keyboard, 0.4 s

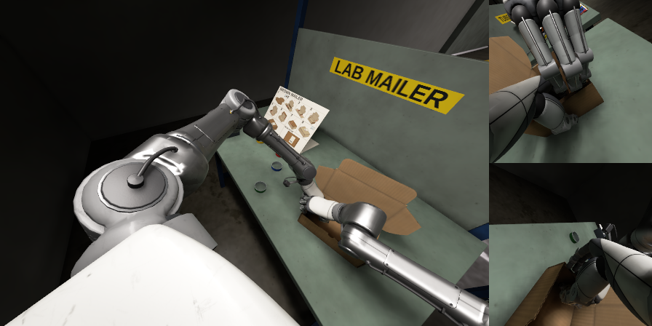R 277 622 313, 19 94 26, -76 -2 65, 48, tips 13 18 134, 24 81 135, 6 84 135, -11 84 131. L 290 689 377, 0 100 0, -72 0 70, 6, tips 17 -42 133, 27 -64 135, 7 -65 135, -11 -66 130. Base. Camera 1566, 0 72 70, 100 0 0

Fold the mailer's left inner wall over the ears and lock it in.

R> f2 z5 index 1 3 1 L> z3 thumb 0 2 0 index 0 -3 0 middle 0 -3 0 ring 0 -2 0
